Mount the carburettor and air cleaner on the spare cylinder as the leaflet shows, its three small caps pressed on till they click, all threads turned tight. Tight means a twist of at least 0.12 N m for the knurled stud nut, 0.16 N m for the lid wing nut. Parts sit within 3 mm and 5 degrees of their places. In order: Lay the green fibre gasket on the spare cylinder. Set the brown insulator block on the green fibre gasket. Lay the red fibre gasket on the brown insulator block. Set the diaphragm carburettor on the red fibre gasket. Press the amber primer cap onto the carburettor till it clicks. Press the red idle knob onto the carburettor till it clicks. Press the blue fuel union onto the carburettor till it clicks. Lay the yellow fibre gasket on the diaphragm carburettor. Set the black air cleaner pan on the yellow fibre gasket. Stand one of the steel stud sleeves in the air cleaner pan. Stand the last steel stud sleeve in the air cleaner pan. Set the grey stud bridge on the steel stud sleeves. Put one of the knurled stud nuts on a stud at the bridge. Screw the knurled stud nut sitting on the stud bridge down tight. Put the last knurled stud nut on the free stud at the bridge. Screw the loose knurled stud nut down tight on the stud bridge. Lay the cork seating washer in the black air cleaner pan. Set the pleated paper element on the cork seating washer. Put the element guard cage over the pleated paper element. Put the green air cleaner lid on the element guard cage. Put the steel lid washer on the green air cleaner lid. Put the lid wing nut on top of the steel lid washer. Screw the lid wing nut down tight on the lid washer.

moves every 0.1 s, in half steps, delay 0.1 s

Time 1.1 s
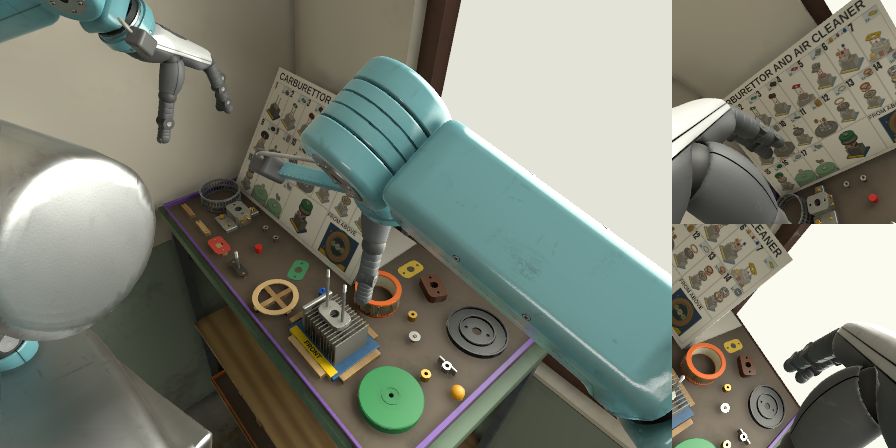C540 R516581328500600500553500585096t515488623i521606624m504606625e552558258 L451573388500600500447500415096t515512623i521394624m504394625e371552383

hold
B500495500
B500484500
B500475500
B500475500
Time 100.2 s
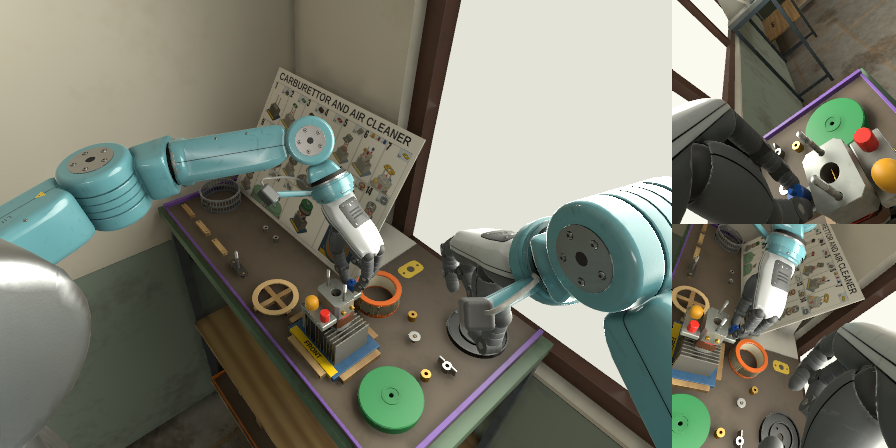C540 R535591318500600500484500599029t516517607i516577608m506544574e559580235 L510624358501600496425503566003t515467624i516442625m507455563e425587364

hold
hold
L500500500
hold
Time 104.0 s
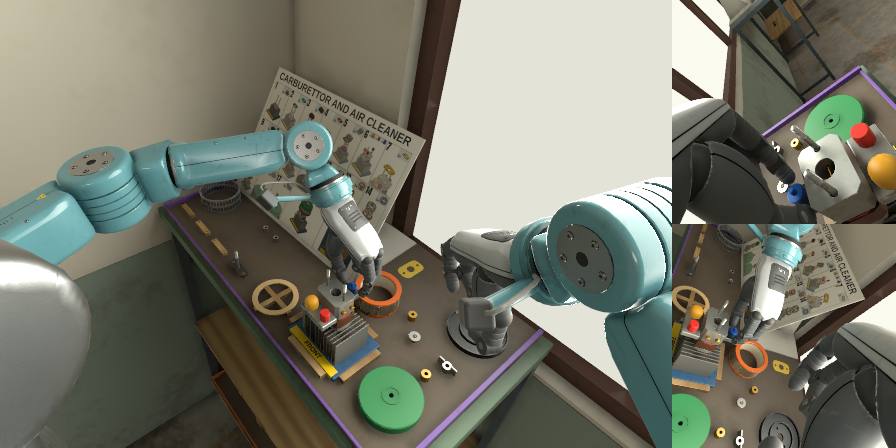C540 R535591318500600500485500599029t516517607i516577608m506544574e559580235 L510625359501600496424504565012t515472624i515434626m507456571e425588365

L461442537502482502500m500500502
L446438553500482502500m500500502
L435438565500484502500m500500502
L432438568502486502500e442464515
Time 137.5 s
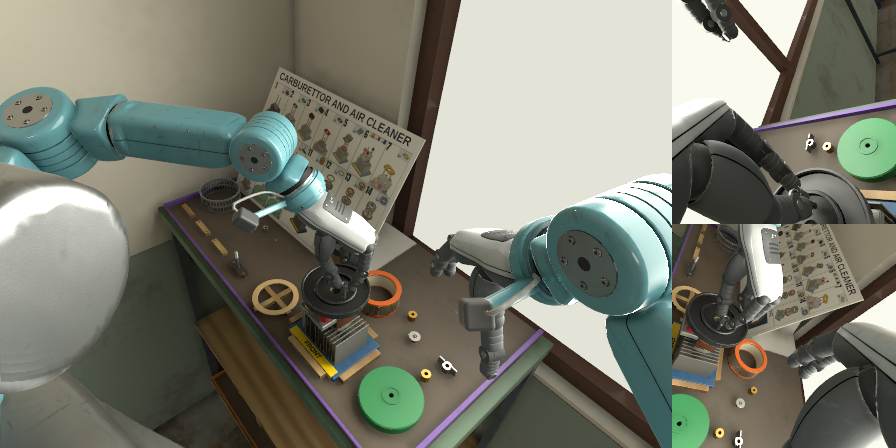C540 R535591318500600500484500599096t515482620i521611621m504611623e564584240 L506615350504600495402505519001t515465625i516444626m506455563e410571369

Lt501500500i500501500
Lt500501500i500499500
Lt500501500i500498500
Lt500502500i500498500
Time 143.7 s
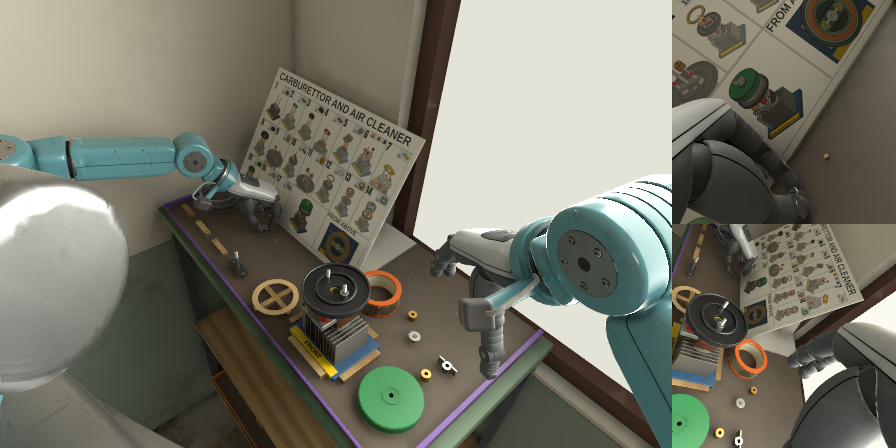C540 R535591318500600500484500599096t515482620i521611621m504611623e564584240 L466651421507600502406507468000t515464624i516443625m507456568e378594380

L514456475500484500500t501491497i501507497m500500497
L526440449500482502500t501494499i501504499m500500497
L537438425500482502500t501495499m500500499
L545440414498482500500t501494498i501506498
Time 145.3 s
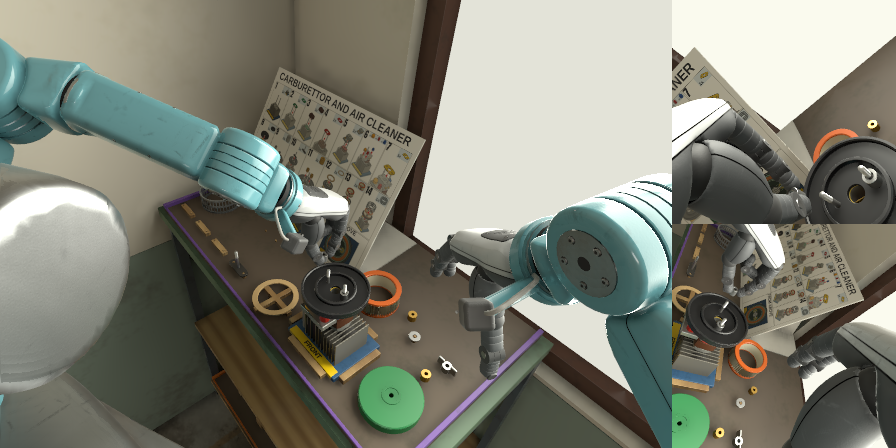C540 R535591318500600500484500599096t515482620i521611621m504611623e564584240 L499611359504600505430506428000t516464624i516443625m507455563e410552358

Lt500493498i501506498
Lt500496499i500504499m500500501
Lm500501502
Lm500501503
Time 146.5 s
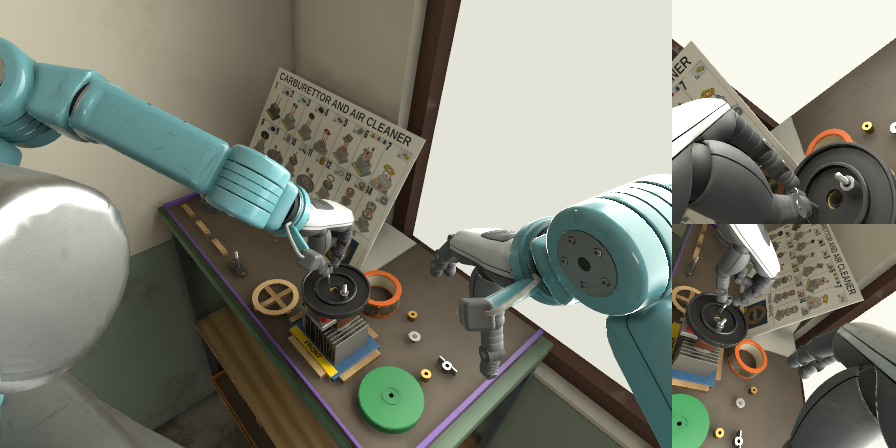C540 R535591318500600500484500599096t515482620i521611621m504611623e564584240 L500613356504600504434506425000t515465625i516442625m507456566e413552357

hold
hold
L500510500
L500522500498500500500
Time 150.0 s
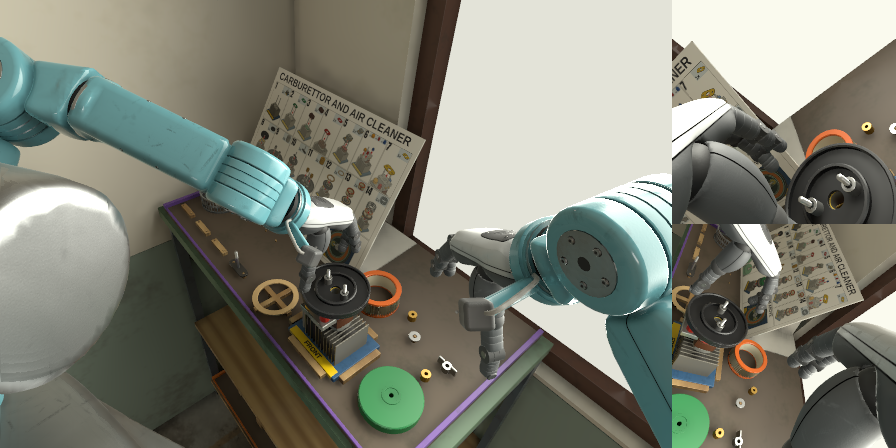C540 R535591318500600500484500599096t515482620i521611621m504611623e564584240 L500612356504600503434505425091t515507624i522398625m505405626e413552356

hold
Lm500498500
hold
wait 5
L479502520498504500500t500489501i500505501m500505500
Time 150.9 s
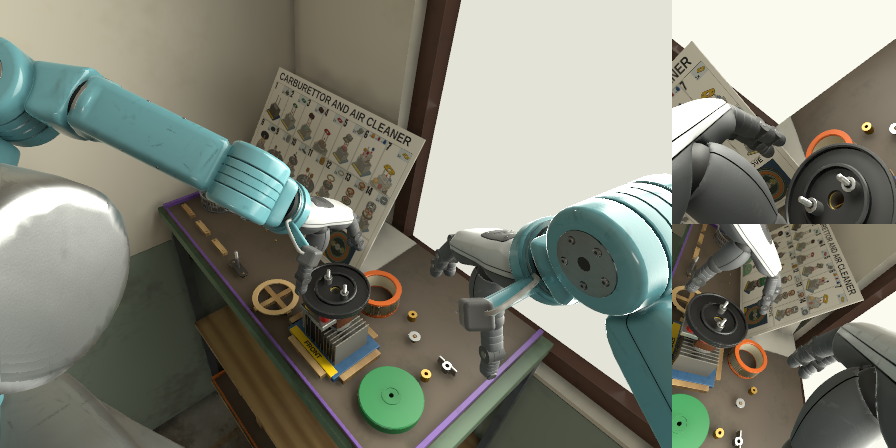C540 R535591318500600500484500599096t515482620i521611621m504611623e564584240 L500612356504600503434505425096t515512623i523394624m506394625e413552356

L456508539498508502500t500484501i500511501m500511500
L432522557498510502500t500484501i500512501m500512500
L420536567498508502500t500486500i500512500m500512500e416520546
L414546572498506502500t500486500i500512500m500512500e412526542
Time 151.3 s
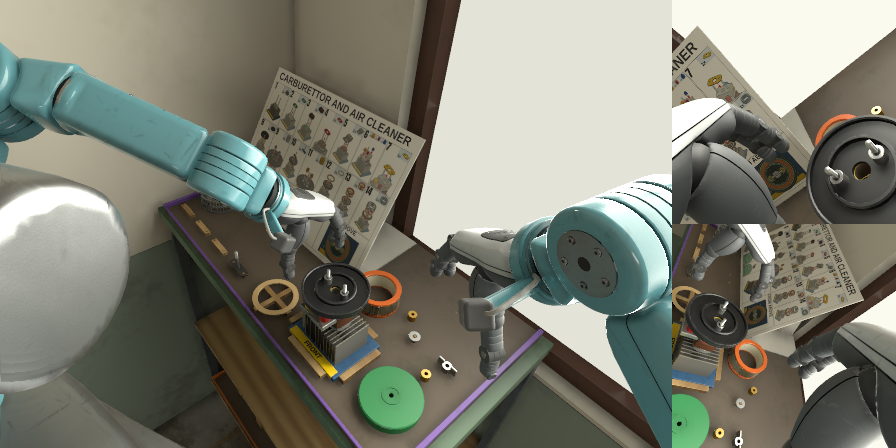C540 R535591318500600500484500599096t515482620i521611621m504611623e564584240 L492615364503600502431504428079t515498624i523404625m506403625e403554363

L415552574498506502500t500487500i500511500m500512500e411530536
L413554575t500487500i501512500m500512500
L414554572498504502500t500489500i501512500m500512500
L418554570498506502500t500491500i500512500m500512500
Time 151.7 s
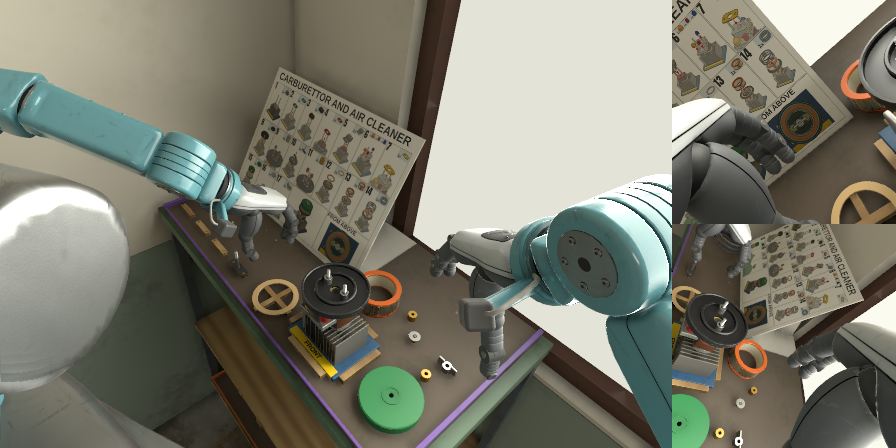C540 R535591318500600500484500599096t515482620i521611621m504611623e564584240 L473625379502600501428502431050t515483624i524418626m506418625e383560371

L423554565500508502500t500497500i500511500m500512500e425538510
L439548552500508502500t500499500i500506500m500505500
L459538535498508502500t500498500i500504500m500504500
L479524520m500501500
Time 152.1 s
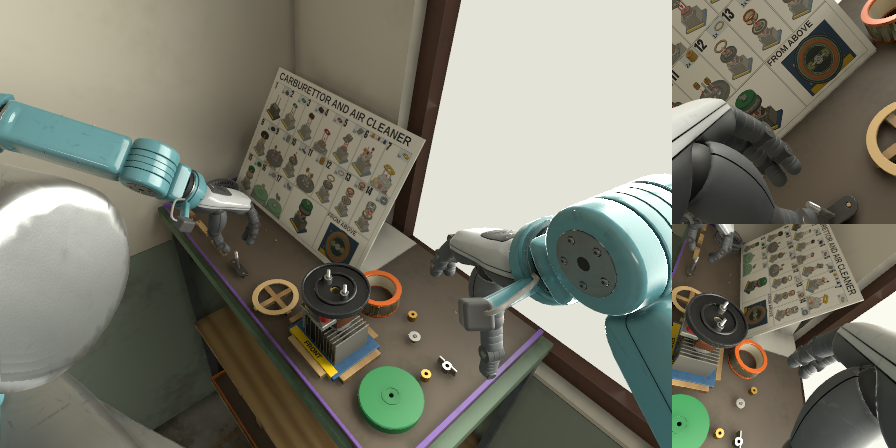C540 R535591318500600500484500599096t515482620i521611621m504611623e564584240 L457637393501600501424501435029t515475624i524432626m506431625e367569374

Lt500500501m500502500
Lt500499500i500502500
Li500500499
L502500498i500500499
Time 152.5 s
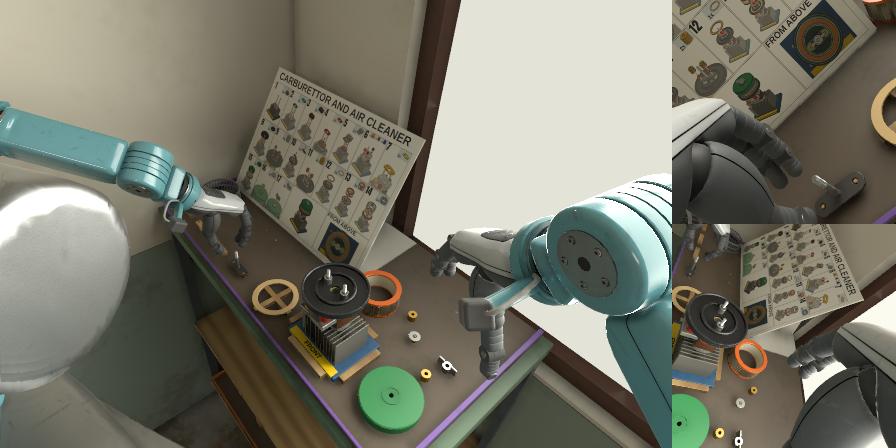C540 R535591318500600500484500599096t515482620i521611621m504611623e564584240 L454640395500600500423500437027t515474625i524433626m506433625e365571374

L512506486i500499500
L522514474
L517530479
L507542491
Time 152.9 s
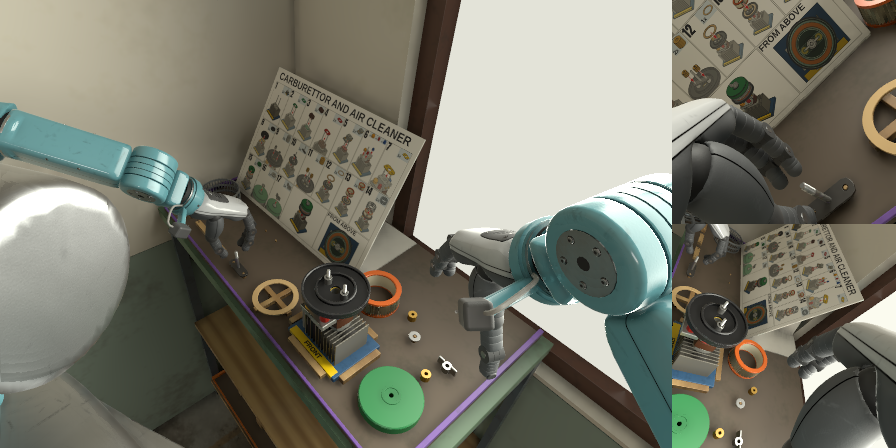C540 R535591318500600500484500599096t515482620i521611621m504611623e564584240 L456641392500600500423500436025t515473624i524433625m506433625e367572375

L500544498
L500538500
L500522500e507508503
hold
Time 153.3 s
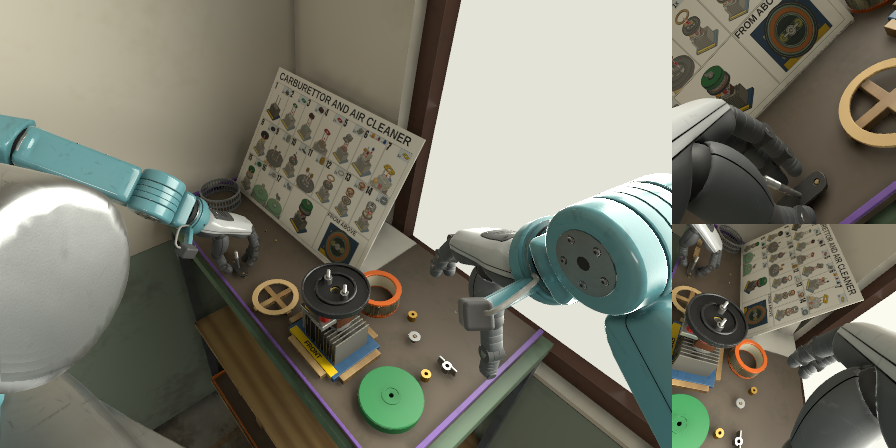C540 R535591318500600500484500599096t515482620i521611621m504611623e564584240 L457650391500600500423500436025t515473624i524433625m506433625e369577377

L500500500
Lt500498500i500503500m500503500
Lt500495500i500505500m500505500
Li500505500m500505500
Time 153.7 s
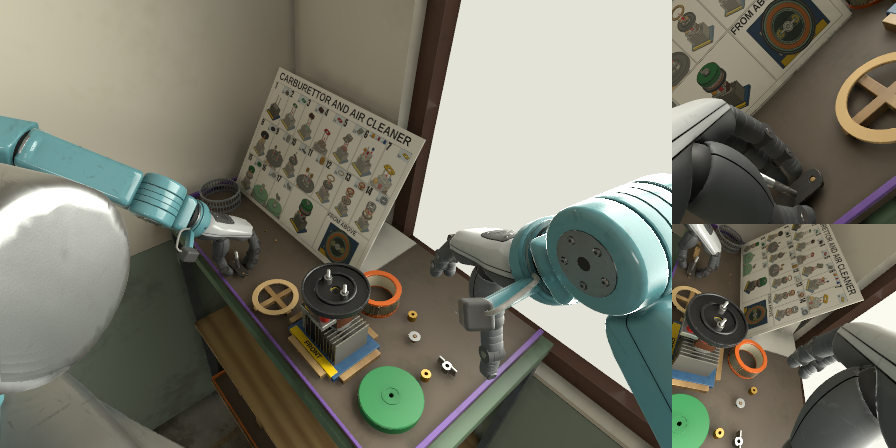C540 R535591318500600500484500599096t515482620i521611621m504611623e564584240 L457651391500600500423500436023t515472624i524434625m506434625e369576377

Lt500496500i500505500m500505500
Lt500496500i500505500m500505500
Lt500501500i500501500m500501500
Lt500495499i499502499m500502499
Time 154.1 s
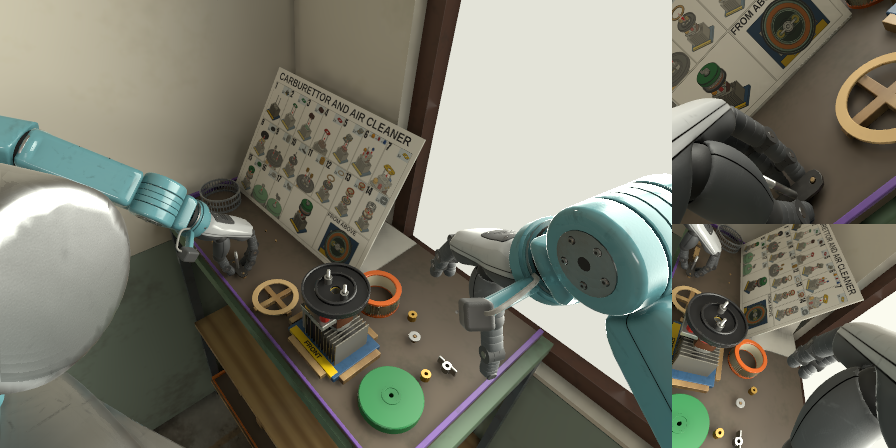C540 R535591318500600500484500599096t515482620i521611621m504611623e564584240 L457651391500600500423500436015t515469625i524439626m506439626e369576377

Lt501489497i499504498m500504498
Lt501486496i499506498m500506497
hold
Lt501487496i499507498m499507497
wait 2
Ri500499500
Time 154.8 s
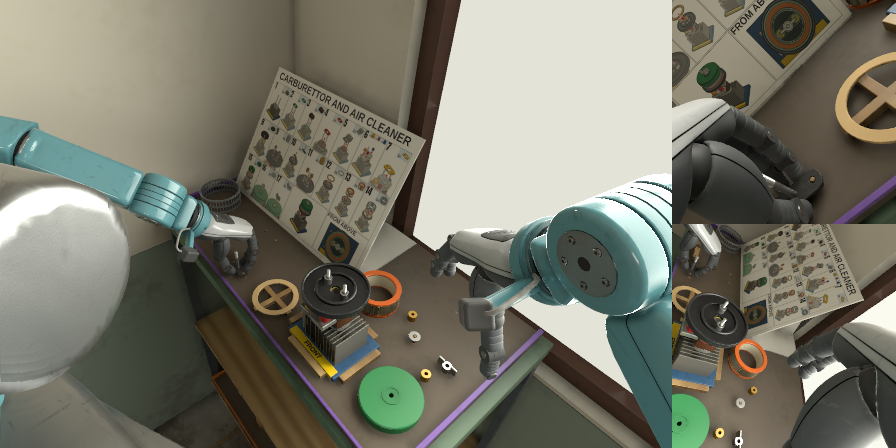C540 R535591318500600500484500599096t515482620i521611621m504611623e564584240 L457651391500600500423500436013t515468624i524440625m506439625e369576377

Rt500501501i501498501m500499501
Rt500503502i502497502m501498502
Rt500505502i502496502m502496502
Rt500505502i502496502m502496502
hold
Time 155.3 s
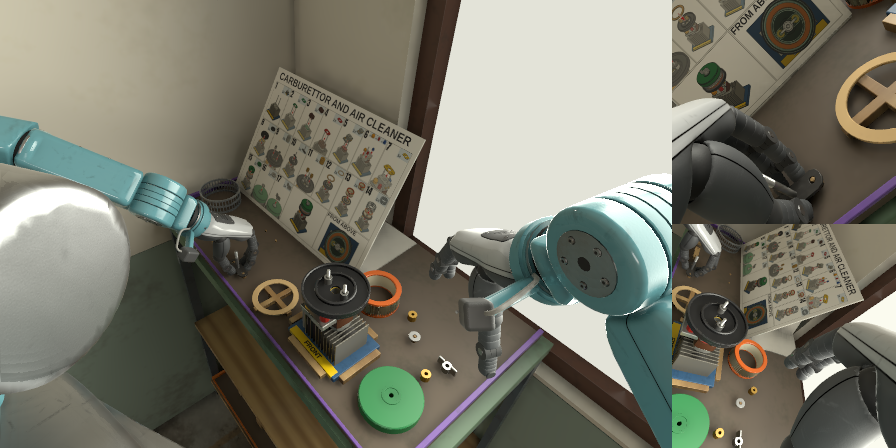C540 R535591318500600500484500599096t515486622i523608623m505609624e564584240 L457651391500600500423500436013t515468624i524440625m506440625e369576377

hold
hold
hold
Rt500510501i500495501m500494500 L504476497
Rt500515501i500489501m500488500 L511450490
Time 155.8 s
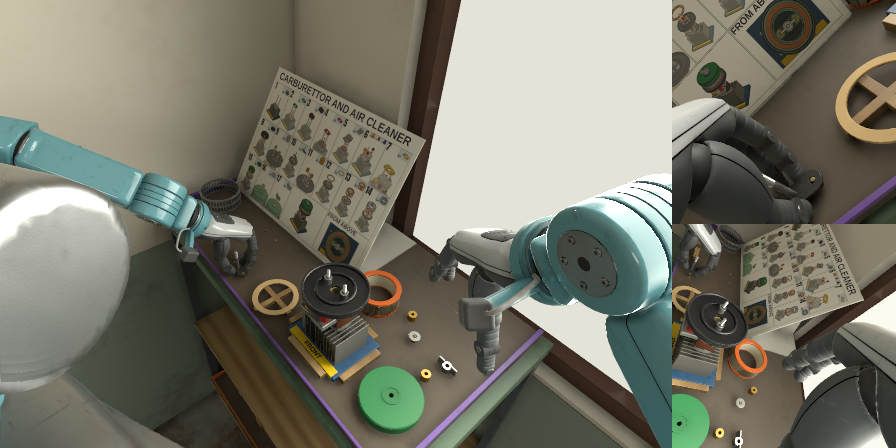C540 R535591318500600500484500599096t515488623i524606624m506607625e564584240 L457651391500600500423500436013t515468624i524440625m506440625e369576377

Rt500515501i500488501m500488500 L528432475
Rt500512500i500488500m500488500 L546428460e541454488
Rt500512500i500489500m500488500 L559428450500500500500e552448484
Rt500513500i500489500m500488500 L566430445e560454482
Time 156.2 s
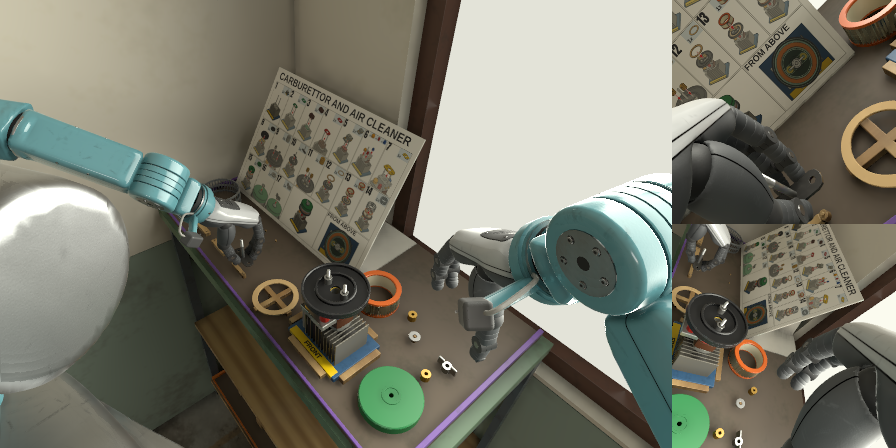C540 R535591318500600500484500599074t515504624i524593626m506594625e564584240 L463638386501600500423500436013t515468624i524440625m506440625e373569375

Rt500513500i500489500m500488500 L568434443e562458480
Rt500511500i500488500m500488500 L570436442500502498500e565460476
Rt500509500i500488500m500488500 L570438440
Rt500509500i500488500m500488500 L572440440
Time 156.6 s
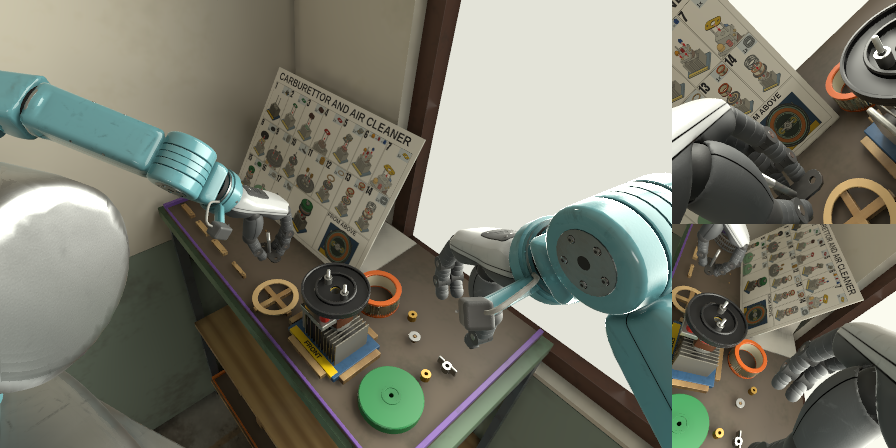C540 R535591318500600500484500599045t515519624i524579626m506579625e564584240 L478623374501600500422501437013t515468624i524440625m506440625e387559370

Rt500500499i500499500m500499500 L573442440
Rt501506499i500496499m500497499 L573448440e570474458
Rt500502500i500496500m500496500 L572464440e570482458
Rm500495500 L564484445500502498500e563492464
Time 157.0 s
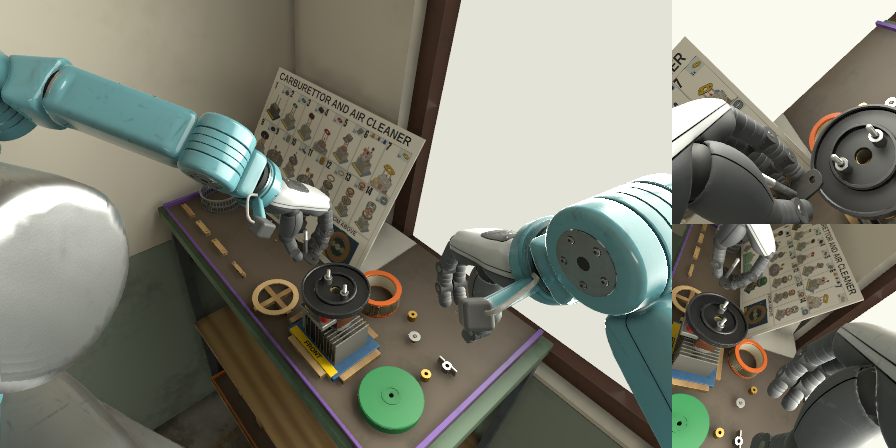C540 R535591318500600500484500599031t515525624i524571625m506571625e564584240 L494611361501600500422501437013t515468624i524440625m506440625e403553363

Rt500499500i499500500m501500500 L543510463e543502479
Rt500507499i500497499m500497499 L520528483
Rt500501500i500499500m500499500 L505522495
Rt500503500i500497500m500497500 L502508500502500498500
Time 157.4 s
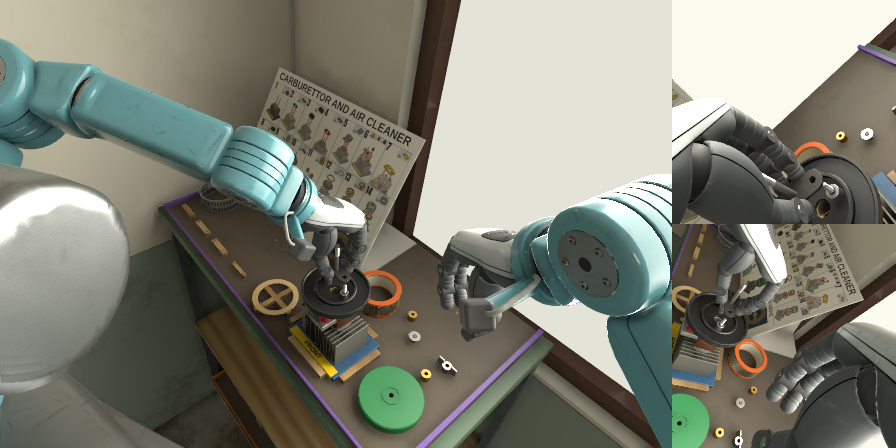C540 R535591318500600500484500599024t515528624i523566625m506567625e564584240 L503612353502600500422501438013t515468624i524440625m506440625e413553358

Rt501507498i499495499m500496499
Rt500499500i500501500m500500501
Rm500501501 L498500500498500500500
Ri501503501m500502501 L498502502
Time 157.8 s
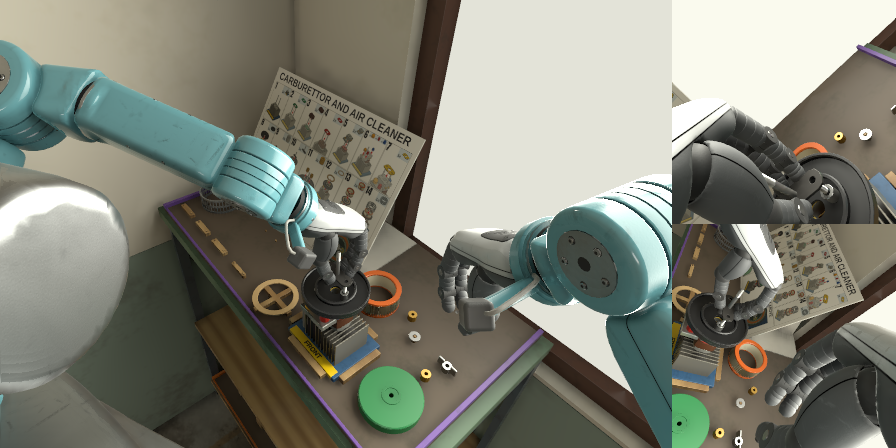C540 R535591318500600500484500599014t516533623i523562625m506563625e564584240 L504613353502600500422502438013t515468624i524440625m506440625e413553358

L498504502496502503500
L500508502
L500510500
L500508500
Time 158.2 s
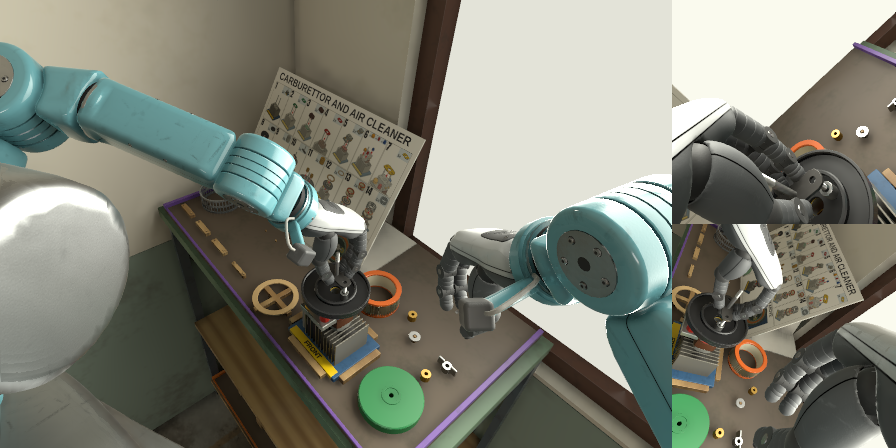C540 R535591318500600500484500599021t515529624i524565626m506565626e564584240 L503614353501600498421500438013t515468624i524440625m506440625e413555359

L500508500
hold
hold
hold
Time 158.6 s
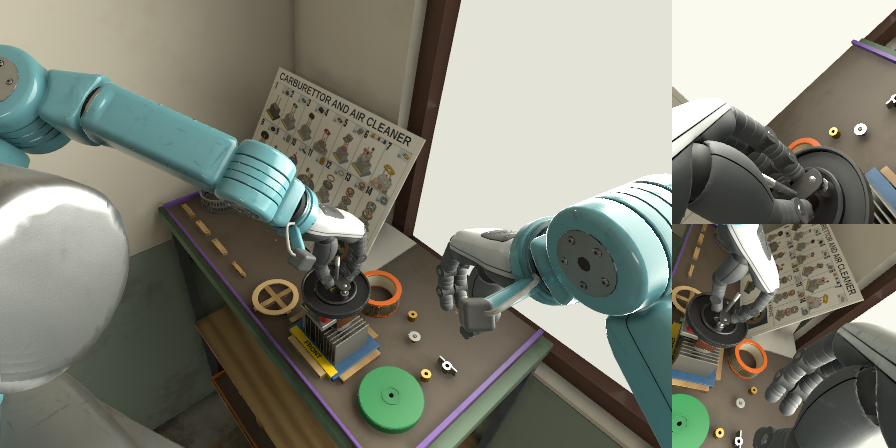C540 R535591318500600500484500599021t515529624i524565626m506565626e564584240 L503615353501600498421500438013t515468624i524440625m506440625e413555359

L500510500
L500520500
L500516500
L500506500498498500500
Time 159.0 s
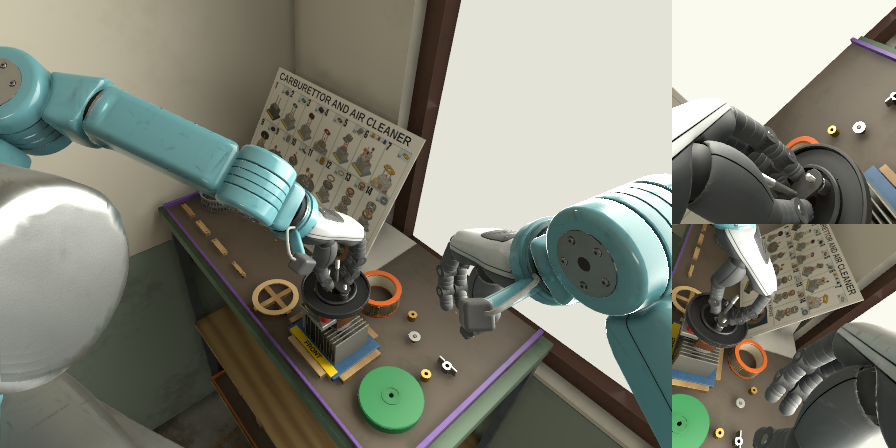C540 R535591318500600500484500599021t515529624i524565626m506565626e564584240 L503618353501600498421500438013t515468624i524440625m506440625e414556359

hold
L500500500500500500500
Lt500490497i499505498m500505498
Lt500497499i500502499m500502499
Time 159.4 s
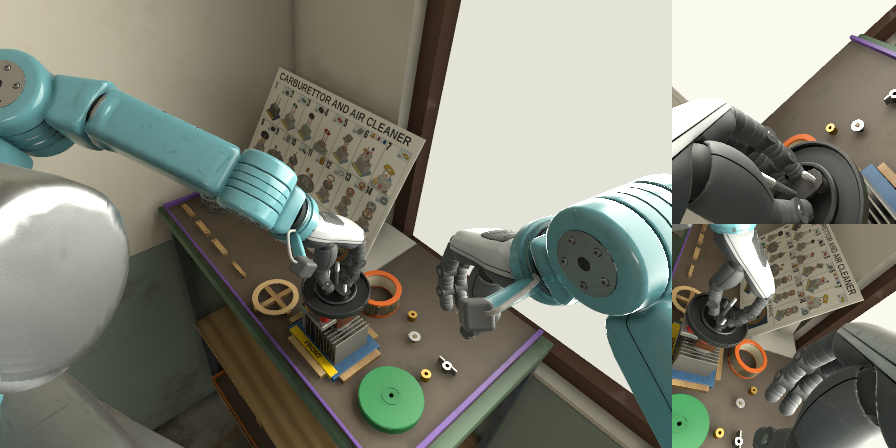C540 R535591318500600500484500599021t515529624i524565626m506565626e564584240 L503618353501600498422499438013t515468624i524440625m506440625e414556359

Lt500501500i500499500m500499500
Lt500501500i500498500m500498500
Lt500501500i500498500m500498500
Lt500502500i500497500m500497500
Lt500504500i500496500m500496500
hold
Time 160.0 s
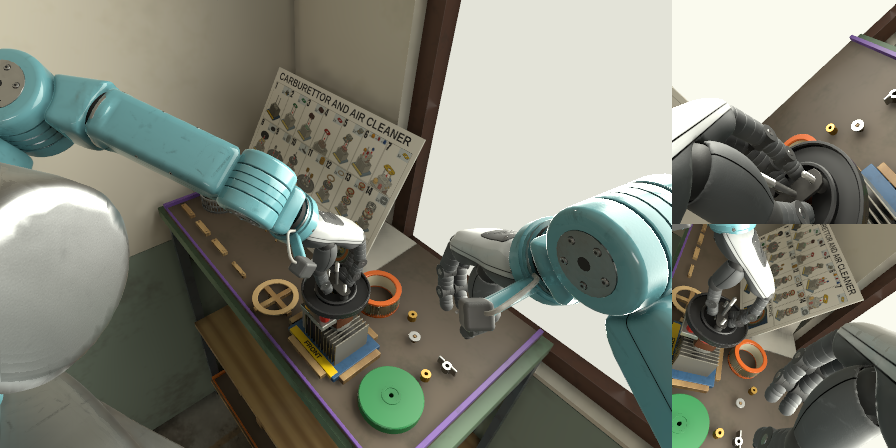C540 R535591318500600500484500599021t515529624i524565626m506565626e564584240 L503618353501600498422500438018t515470624i524437625m506437625e414556359

Lt500502500
Lm500499500
R501504504 L498496500500504500500
R503522522500502500500 L495482505500518500500
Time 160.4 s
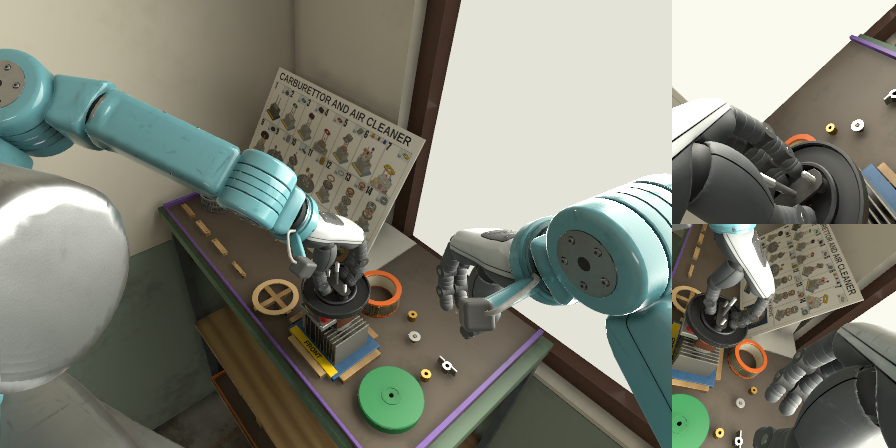C540 R535591318500600500484500599021t515529624i524565626m506565626e564584240 L503618353501600498422500438025t515473624i524434625m506434625e414556359

R509544543500504500500 L490466516500536500500
R512566565502506500500 L474456539502550500500
R514582577504508499500 L459452559502558500500
R513588583504510499500 L447450573500554500500e430534543
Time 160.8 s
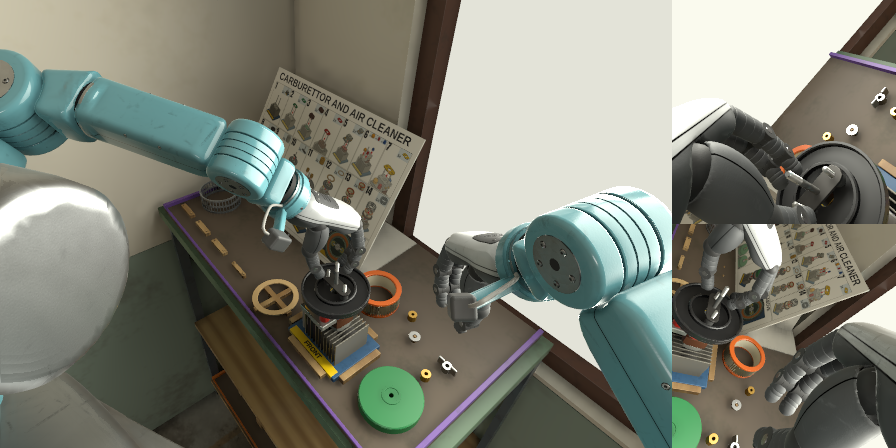C540 R537600326500600500487500599021t515529624i524565626m506565626e565585243 L500612357501600498409500458025t515473624i524434625m506433625e406559365

R516590587504510499500 L442452580500548500500e439532534
R516590587504510499500e506502552 L440452582502546500500
R516592587504510501500e503504556 L440454582502544502500
R515588585504508499500 L444458580502548502500
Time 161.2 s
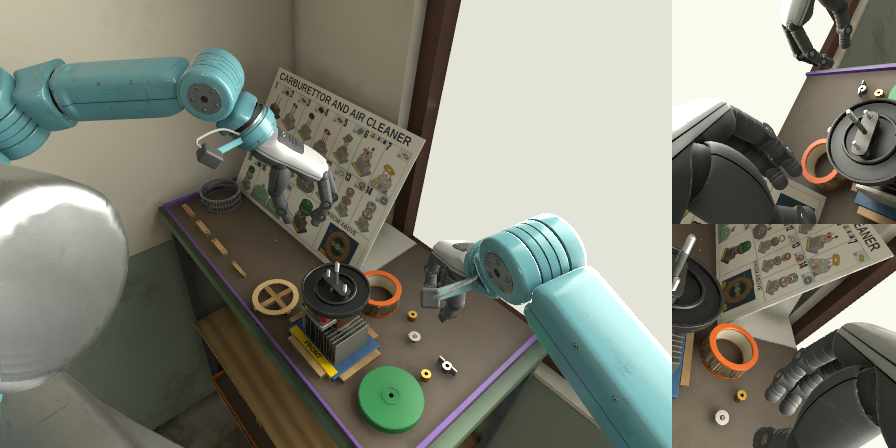C540 R540619344500600502494498600021t515529624i524565626m506565626e566586253 L488601373501600499400501495025t515473624i524434625m506433625e393566373

R514584579504508499500 L449462575502550502500
R513570567504508499500 L457468561502542502500
R510550549504506499500 L468476543502532502500
R504526526 L483488521500518502500
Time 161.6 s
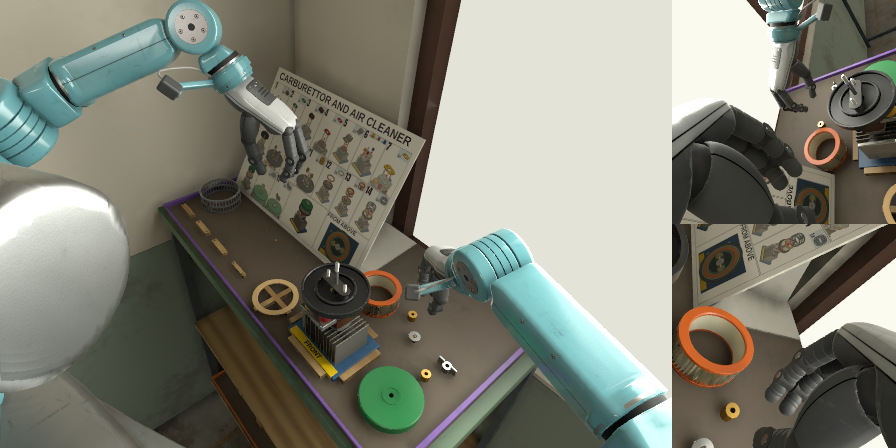C540 R543637361500600503500497600021t515529624i524565626m506565626e565589266 L477593389501600499404501528025t515473624i524434625m506433625e393571375

hold
hold
R500500500502500500500
hold
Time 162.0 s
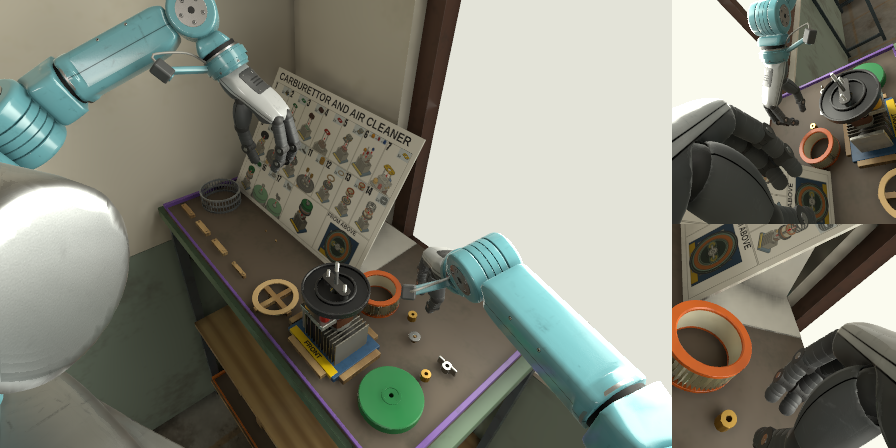C540 R543640364500600505502495600021t515529624i524565626m506565626e565590269 L474591392500600499407500536025t515473624i524434625m506433625e396571374

hold
R486524500
R472550500
R474554502
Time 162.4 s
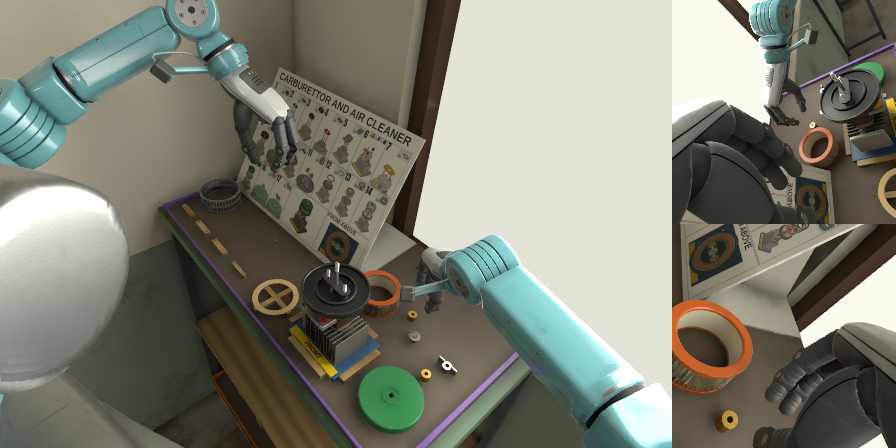C540 R542642365500600505502495600021t515529624i524565626m506565626e565591269 L475591392500600500407500535025t515473624i524434625m506433625e396571374

R484542501
R494524499
hold
R500502500
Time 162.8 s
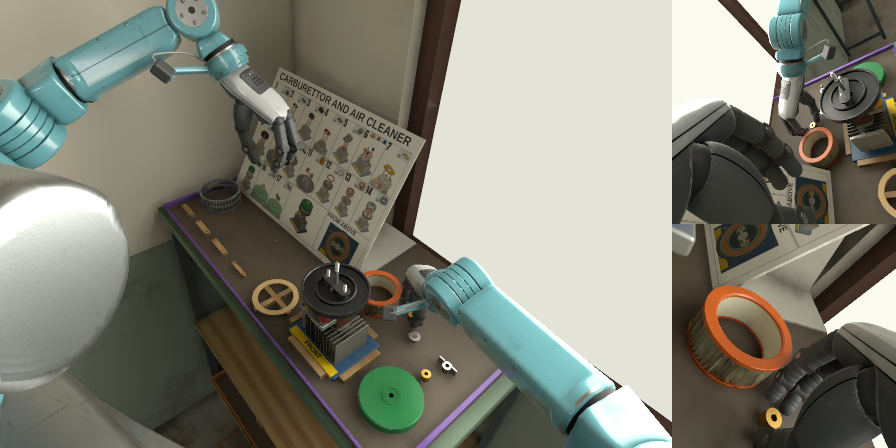C540 R538651365500600505502495600021t515529624i524565626m506565626e565595271 L475591392500600500406500535025t515473624i524434625m506433625e396571374

Rt500502501i500496500m500497500
Rt500504501i500494500m500494500
Ri500494500
Rt500506500i500494500m500494500
Rt500508499i500494499m500494499
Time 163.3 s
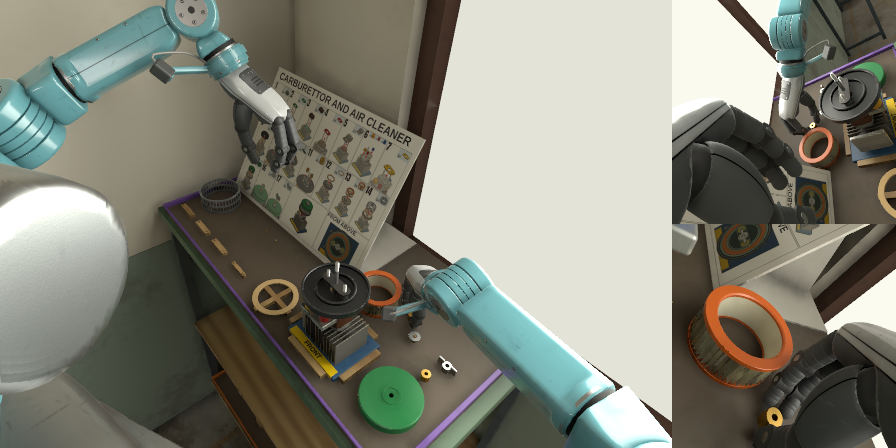C540 R538651365500600505502495600015t515530625i524560626m506560626e565594271 L475591392500600500406500535025t515473624i524434625m506433625e396571374

Rt500508499i500494500m500494500
Rt500505499i500494500m500497500
Rt501507498i499499499m500499499
Rt501511497i499498498m500497498
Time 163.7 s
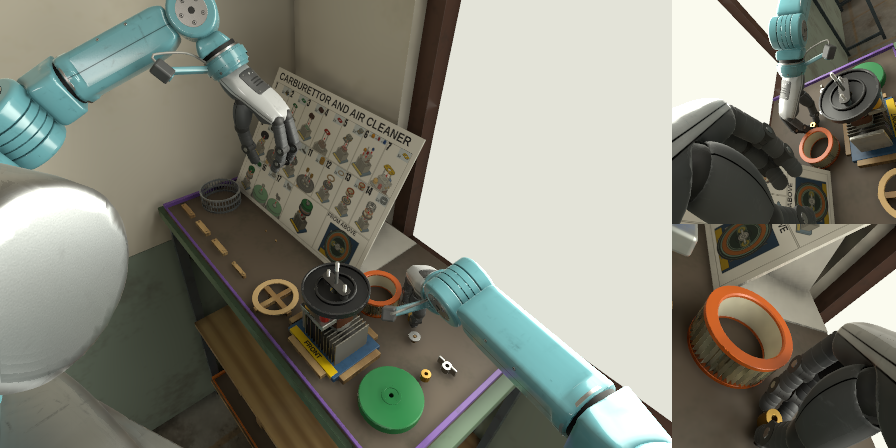C540 R538651365500600505502495600008t515532626i525555626m506556626e565594271 L475591392500600500406500535025t515473624i524434625m506433625e396571374

Rt501515496i498497498m500495497
Ri499496498
Ri499495498
Rt501513496
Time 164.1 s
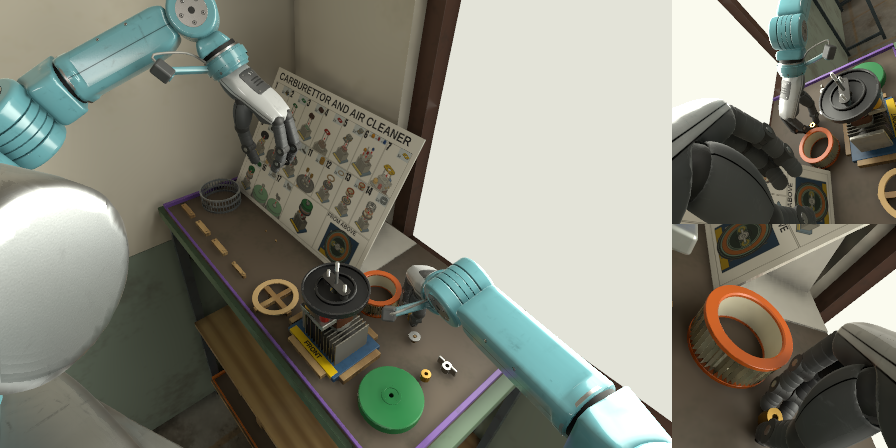C540 R538651365500600505502495600007t515534625i524555625m507556625e565594271 L475591392500600500406500535025t515473624i524434625m506433625e396571374

Rm499494497
hold
R500498500
R500472500e500482498
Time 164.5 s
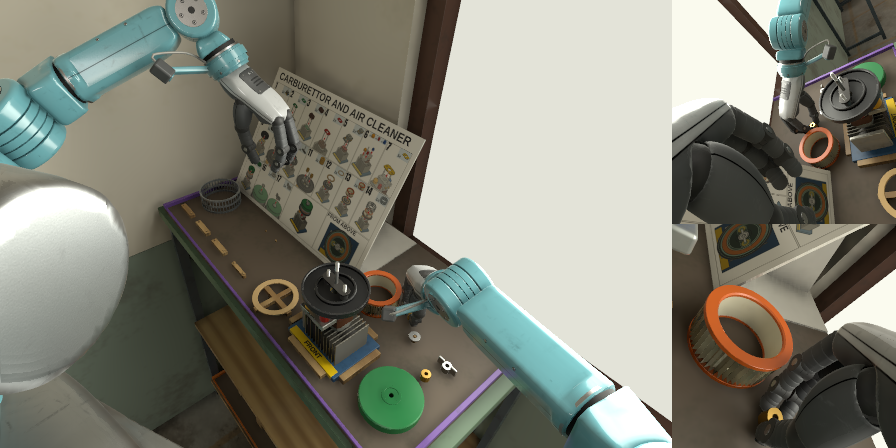C540 R538651365500600505501495600006t515534625i524555625m506556625e565594271 L475591392500600500406500535025t515473624i524434625m506433625e396571374

R498440500
R489410498
R479392495
R465386493
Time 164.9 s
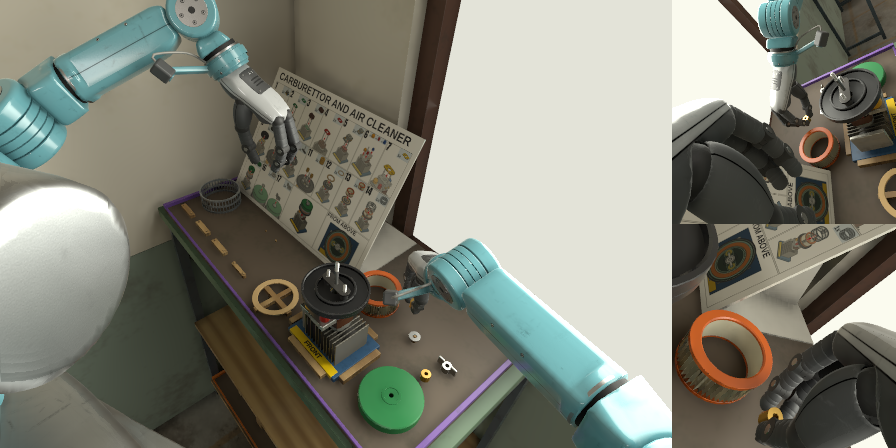C540 R537639364500600505502495600006t515534625i524555625m506556625e565590270 L475591392500600500406500535025t515473624i524434625m506433625e396571374

R450390492e488448516
R433398488e483444519
R421408484
R410420482
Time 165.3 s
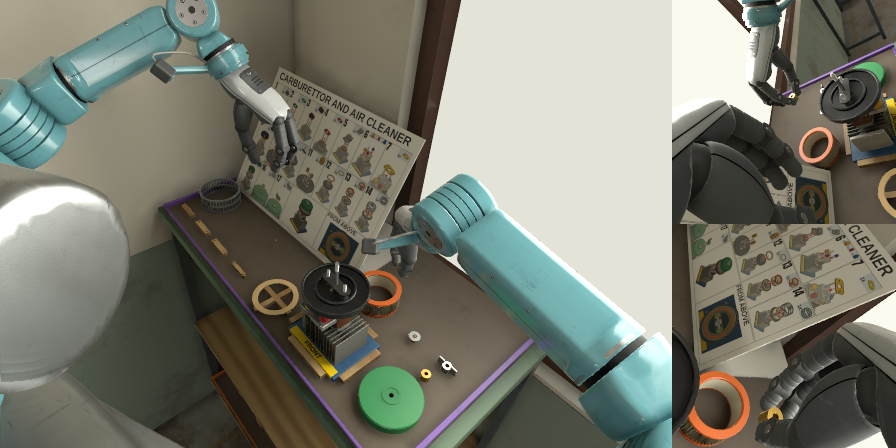C540 R527616362500600506502494600006t515534625i524555625m506556625e563579272 L475591392500600500406500535025t515473624i524434625m506433625e396571374

R404434481
R406474480
R416514483
R450540490e487492522
